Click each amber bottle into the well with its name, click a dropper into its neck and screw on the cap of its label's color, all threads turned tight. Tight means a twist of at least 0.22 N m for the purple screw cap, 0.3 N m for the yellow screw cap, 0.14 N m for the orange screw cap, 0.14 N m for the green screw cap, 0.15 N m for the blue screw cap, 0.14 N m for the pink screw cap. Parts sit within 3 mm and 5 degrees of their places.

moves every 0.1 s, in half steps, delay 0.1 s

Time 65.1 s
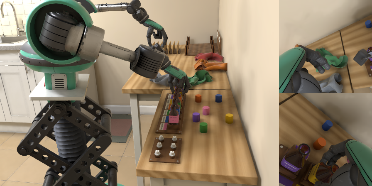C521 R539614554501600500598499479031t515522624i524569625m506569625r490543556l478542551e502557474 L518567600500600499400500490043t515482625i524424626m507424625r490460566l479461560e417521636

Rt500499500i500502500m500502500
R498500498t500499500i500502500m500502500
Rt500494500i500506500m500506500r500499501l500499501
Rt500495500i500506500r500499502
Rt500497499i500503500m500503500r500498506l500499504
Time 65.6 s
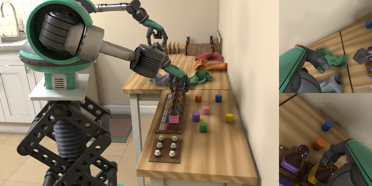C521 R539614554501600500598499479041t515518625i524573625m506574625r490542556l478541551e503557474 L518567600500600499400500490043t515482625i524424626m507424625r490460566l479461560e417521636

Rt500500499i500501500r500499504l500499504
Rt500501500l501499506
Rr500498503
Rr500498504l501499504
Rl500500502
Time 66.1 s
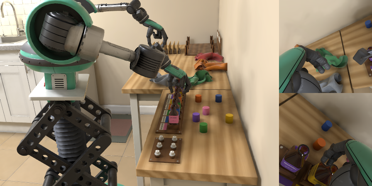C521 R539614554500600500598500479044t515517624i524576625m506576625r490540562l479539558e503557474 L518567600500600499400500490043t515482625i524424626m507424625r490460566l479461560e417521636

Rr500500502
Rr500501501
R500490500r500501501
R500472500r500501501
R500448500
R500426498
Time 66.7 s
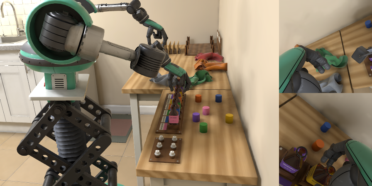C521 R539610554500600500598500480044t515517624i524576625m506576625r490540566l479539559e503556474 L518568600500600499400500490043t515482625i524424626m507424625r490460566l479461560e417521636

R500410494e522452492
R498406486e532426483
R496414478e530424479
R495432474498500502500e520448478
R498456480e510474482
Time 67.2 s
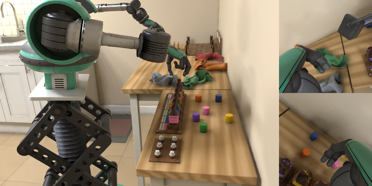C521 R538590551501600500598499479044t515517624i524576625m506576625r490540566l479539559e509543471 L518568600500600499400500490043t515482625i524424626m507424625r490460566l479461560e417521636

R498480490
hold
hold
hold
Ri500502501
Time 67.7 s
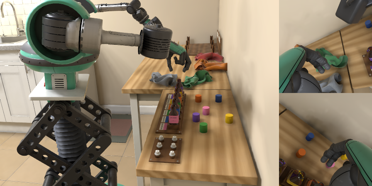C521 R538586549500600500598500479044t515517624i524576625m506576625r490540566l479539559e510540468 L518568600500600499400500490043t515482625i524424626m507424625r490460566l479461560e417521636

Rt500493501i498509502m499491497
Rt500483501i495519501m499475480
Rt500475499i493524498m500469459
Rt500477498i494520497m500478460
Ri495512497m501493471
Rm501499490
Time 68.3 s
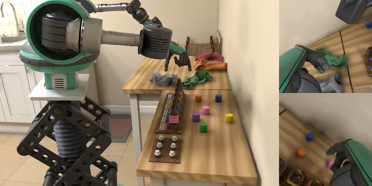C521 R538586549500600500598500479068t515491624i517604624m506543583r490540566l479539559e510540468 L518567600500600499400500490043t515482625i524424626m507424625r490460566l479461560e417521636

Ri499501500m501500495
Rm500500497
R500500498t500507501i500491502
R498504484500496500500t500513502i500488502
R495508468500492500500t500516501i500488501
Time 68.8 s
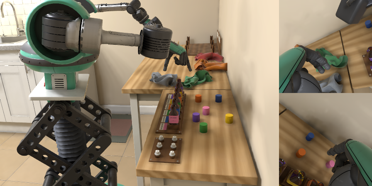C521 R538586549500600500598500480065t515491624i515599626m506543574r490540566l479539559e510540468 L518567600500600499400500490043t515482625i524424626m507424625r490460566l479461560e417521636

R491512446500486500500t500513500i500494499
R486512428500480500500t500511500i500498498
R484514408500472500500t500512500i500495499e502500384
R482516396502466500500t500513500i500490500e491496364
R480518384500462500500t500511500i500489500e477490350
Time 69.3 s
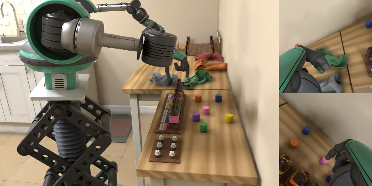C521 R535589532501600500600499497038t515512625i515587626m506543574r490540566l479539559e511542451 L518568600500600499400500490043t515482625i524424626m507424625r490460566l479461560e417521636

R477520380500458500500t500509500i500489500
R479520378500456500500t500508500i500488500
R477522380500454502500t500504500
R477526380500454502500t500503499i500494499m500500499r500500499
R478528382500454500500t500500499i500497500m500500501r499500500
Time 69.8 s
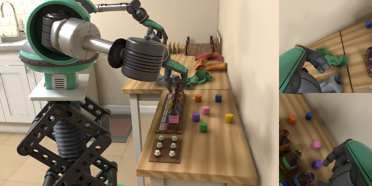C521 R530594503500600500594500534018t515524625i515570626m506543574r490540566l479539559e499540413 L518567600500600499400500490043t515482625i524424626m507424625r490460566l479461560e417521636

R480534382500454500500i500497500m500500501e380468390
R480538384500456500500t500504500i500494499m500500499r500500499l500500499
R482544392500460500500t500502501i500498500m500501500r500500501l501500500
R484552404500466500500t500502500i500496499m500500499r501500500
R488554424500472500500i500501500m500500501r500500501
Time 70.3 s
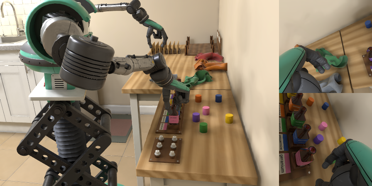C521 R525604475501600500575500566013t515527624i515566625m506544574r490540566l479539559e470533387 L518567600500600499400500490043t515482625i524424626m507424625r490460566l479461560e417521636

R493554444500478500500
R495548468500484500500
R498538484500488500500t500500501
R498522496
R500508498
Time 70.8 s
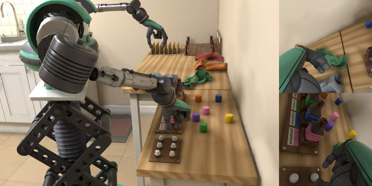C521 R523616465500600500564500577013t515527624i516566625m506543574r490540566l479539559e462533384 L518567600500600499400500490043t515482625i524424626m507424625r490460566l479461560e417521636

Ri499500500
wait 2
R500514500
R500530500
R500538500
R500530500
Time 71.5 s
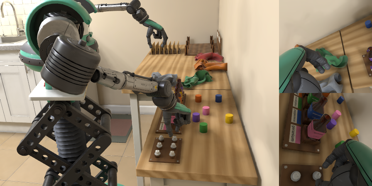C521 R523619464500600500564500577013t515527625i515566625m506543574r490540566l479539559e463534384 L518567600500600499400500490043t515482625i524424626m507424625r490460566l479461560e417521636

R500518500
hold
hold
Rt500504500i500498501
Rt500506500i500496501
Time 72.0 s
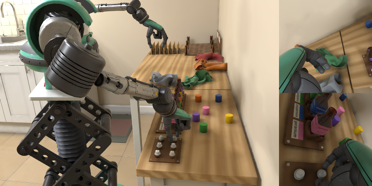C521 R523624465500600500564500577013t515527625i515566625m506543574r490540566l479539559e465535385 L518567600500600499400500490043t515482625i524424626m507424625r490460566l479461560e417521636

Rt500506500i501495500
Rt500506500i501493500
Rt500505500i501493500
Ri500496500
Rt500505498i500495498m500500499r500500499
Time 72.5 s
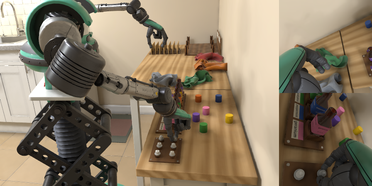C521 R523623465500600500564500577003t515534625i516561626m506543574r490540566l479539559e465535385 L518567600500600499400500490043t515482625i524424626m507424625r490460566l479461560e417521636

Rt500508497i501492497m500500497r500500497l500500498
hold
Rt501510497i502491497m500500497r500500497l500500497
Rm500500497r500500497
Rt501509498m500500497l501500498
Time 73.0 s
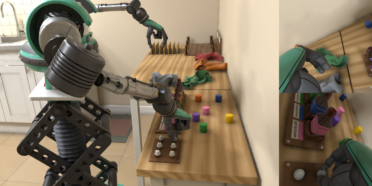C521 R523623465500600500564500577001t515535624i516559626m506544571r490540563l479539557e465535385 L518567600500600499400500490043t515482625i524424626m507424625r490460566l479461560e417521636

Ri501492498m500500497r500500497l501501498
hold
R500490500m500500497r500501498l500500498
R500476500
R500454502500496500500i501491497m500500497r500501498l500501498
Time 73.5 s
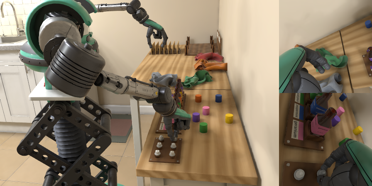C521 R523623465500600500564500577001t515535625i516559626m506544567r490540560l479540554e464535385 L518567600500600499400500490043t515482625i524424626m507424625r490460566l479461560e417521636

R500434506500492500500t501506498i500493498m500501499r500501499l500501499
R502418520500488502500i500494498m500500501l500501500
R505408540500482502500r500501501l500500501
R507414564500478500500m500500502r499500502l500499502
R508430584500476500500t501507498i501493498e565492525
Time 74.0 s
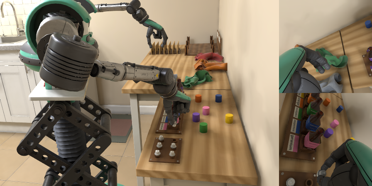C521 R523606468500600500557500582002t515535625i516559626m506544566r490541558l478541553e463531384 L518567599500600499400500490043t515482625i524424626m507424625r490460566l479461560e417521636

R510456590500480502500
R510478584502484502500
R505498566502488500500r500501499l501501499
R503512544502492500500t501508498m500500499
R503514524
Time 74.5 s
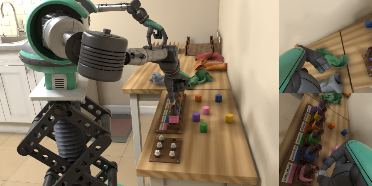C521 R525596488499600500543500590002t515535625i516559626m506544567r490541560l478540554e479532392 L518568600500600499400500490043t515482625i524424626m507424625r490460566l479461560e417521636

R502508510500498500500i501492498
R500502502
hold
hold
R500506500
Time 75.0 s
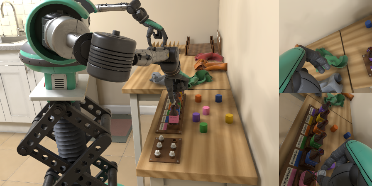C521 R526598491500600500541500591001t515535625i516559626m506544566r490542559l479541554e482533394 L518567600500600499400500490043t515482625i524424626m507424625r490460566l479461560e417521636

R500512500
R500516500
R498516500
R498516500
R500516500500500498500
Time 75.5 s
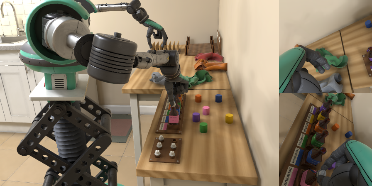C521 R526602491500600500541500591001t515535625i516559626m506544566r490542559l479541554e482534394 L518567600500600499400500490043t515482625i524424626m507424625r490460566l479461560e417521636

R500516500t501506499i501494498
R500518500m500500501
R500518498r500500501l500499501
R500514498t502508498
R500504498t501509497i501493498r500499500
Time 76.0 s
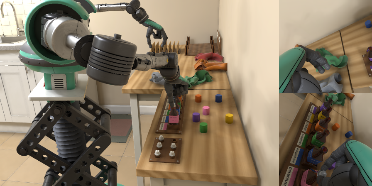C521 R526603492501600500541499591002t515534625i516558626m507544567r490542560l479540554e482535395 L518567599500600499400500490043t515482625i524424626m507424625r490460566l479461560e417521636

R500496498t500509497m500500499r500500499l500501499
R500494500t500509497i501492497m500500498r500500498
Rr500501498l500501498
Rt500507498i501494498
Ri501493498l501500500
Rt500508498i501492498
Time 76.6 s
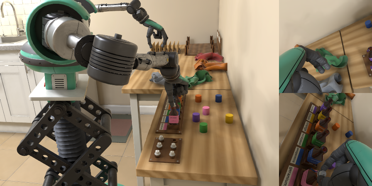C521 R526602491500600500541500591002t515535625i516558626m507544565r490542558l478541553e482534394 L518567600500600499400500490043t515482625i524424626m507424625r490460566l479461560e417521636

R500496500t500504499i501496499
Rt500501500i500500499l499500500
Rt500499500i500501500
Rt500498500i500502500
Rt500498500i499502500
Rt500497500i499503500
Rt500496500i499505500m500500502r500499503l501500502
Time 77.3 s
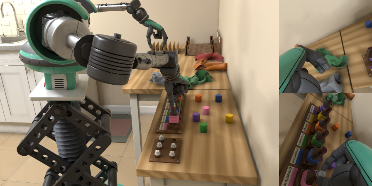C521 R526602491501600500541500591005t515532625i516560626m507544565r490542558l477541553e482534394 L518567600500600499400500490043t515482625i524424626m507424625r490460566l479461560e417521636

Rm500501504r500499505
Rm500500504l501498503
Rm500501504r500501503l500499503
Rm500500502r500500502l500500503
Rm500500502r500500502l500500502
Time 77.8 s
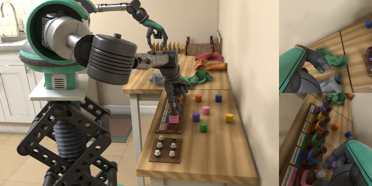C521 R526602491501600500541500591012t515529625i515565626m507544569r490541563l478540556e482534394 L518567600500600499400500490043t515482625i524424626m507424625r490460566l479461560e417521636

Rm499500502
Rr500499501l501500501
Rm500500502r500499501l501500501
hold
Rr500500501l500499501
R500496500t500499500i500501500m500499501r500500501
R500482500
R498468496500498500500
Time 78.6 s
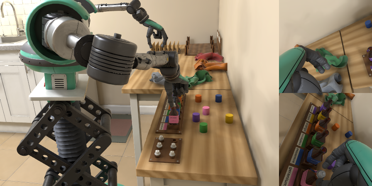C521 R526602491500600500541500591012t515528625i515566626m507544574r490540566l478539559e482534394 L518567600500600499400500490043t515482625i524424626m507424625r490460566l479461560e417521636

R485462476500490500500
R471468451500480500500
R456490425500468500500
R448518411500460500500
R448550415500456502500
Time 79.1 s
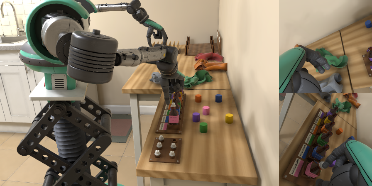C521 R519596481501600500526500596013t515527625i515566626m507544574r490540566l478539560e473531388 L518567600500600499400500490043t515482625i524424626m507424625r490460566l479461560e417521636

R458570429500456502500
R471580451500462502500
R483574470500470500500
R492560486500478500500
R496542494500486500500
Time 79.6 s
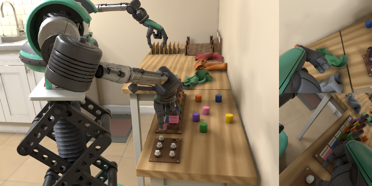C521 R511612467500600501494499600013t515527625i515566626m507544574r490540566l478539560e464533385 L518567600500600499400500490043t515482625i524424626m507424625r490460566l479461560e417521636

R498524498
R500508500
hold
hold
hold
R500514500e510496504
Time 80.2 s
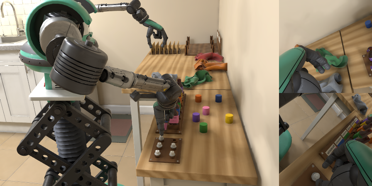C521 R511617467500600500490500600013t515527625i515566626m507544574r490540566l478539560e466534386 L518567600500600499400500490043t515482625i524424626m507424625r490460566l479461560e417521636

R500530500498500500500e516502508
R502536500
R500530500
R498518500
hold
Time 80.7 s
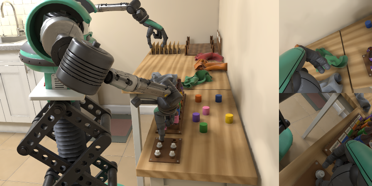C521 R511623467500600500490500600013t515527625i515566626m507544574r490540566l478539560e469535387 L518567600500600499400500490043t515482625i524424626m507424625r490460566l479461560e417521636

R500500500
Rt500505500i500496500
Rt500508500i500494500
Ri500494500
Rt500507499i501493499
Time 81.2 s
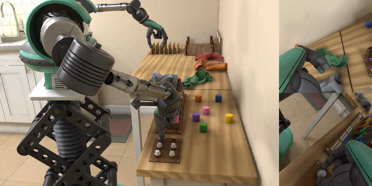C521 R511624467500600500490500600005t515532625i515562626m507543574r490540566l478539560e469536387 L518567600500600499400500490043t515482625i524424626m507424625r490460566l479461560e417521636

Rt501504499i501497499
Rt501508498i501493498m500500499r500500498l501500499
Rt501509497i501492497m500500497r500500497l501500497
hold
Ri501492498m500500497r500500497l501500497
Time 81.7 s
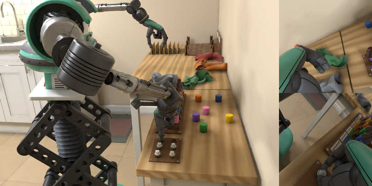C521 R511624467500600500490500600001t515535625i516560625m507544572r490540564l479539558e469536387 L518567600500600499400500490043t515482625i524424626m507424625r490460566l479461560e417521636

Rm500500497r500500497l501500497
Rm500500497
Rm500500497r500500497l500501498
R500490500
R500472500m500500497r500501498l500501499
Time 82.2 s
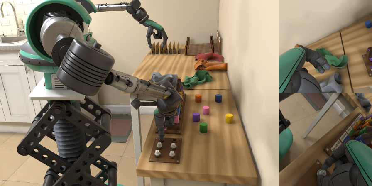C521 R511623467500600500490500600001t515535624i516559626m507544568r490540560l479540554e469536387 L518567600500600499400500490043t515482625i524424626m507424625r490460566l479461560e417521636

R502448502
R504428508m500501498l500501499
R511412526r499501499
R521402548
R532408573
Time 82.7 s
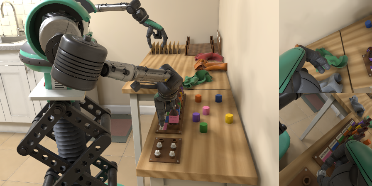C521 R512608470500600500490500600002t515535624i516559626m507545565r490541558l479541553e467532386 L518567599500600499400500490043t515482625i524424626m507424625r490460566l479461560e417521636

R540424593e581490540
R546446607
R550468613502500500500
R546490607
R540510591502500500500
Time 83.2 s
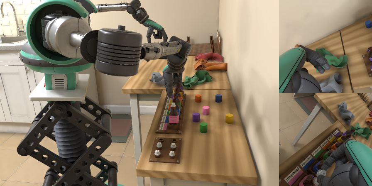C521 R523593495500600499490501600002t515535624i516559626m507545565r490542558l478541553e486531397 L518567600500600499400500490043t515482625i524424626m507424625r490460566l479461560e417521636

R529524565
R519530540e529510537
R508528518
hold
hold
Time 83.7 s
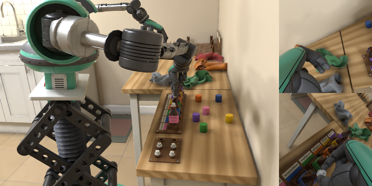C521 R529598507500600500490500600002t515535624i516559626m507545565r490542558l478541553e498533410 L518567600500600499400500490043t515482625i524424626m507424625r490460566l479461560e417521636

R500500500
hold
R500502500
R500506498
R500512498
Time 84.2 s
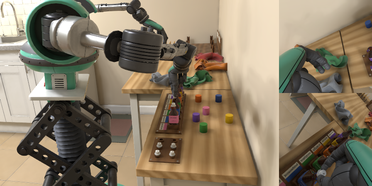C521 R529599507500600500490500600002t515535624i516559626m507545565r490542558l478541553e498534410 L518568600500600499400500490043t515482625i524424626m507424625r490460566l479461560e417521636

R500514498
R500516500
R500516500
R500518500
R500516500
